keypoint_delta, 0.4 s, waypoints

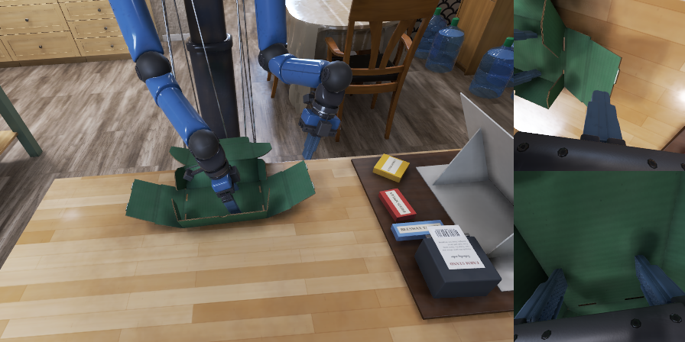R -97 688 629, 26 97 3, -13 0 99, 90. L 119 568 687, -29 94 -20, 94 31 11, 0. Base. Camera 705, -3 67 74, 100 4 0

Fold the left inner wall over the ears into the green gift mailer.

R495512503498500495497500504 L495498495503500501502501504 B500500500
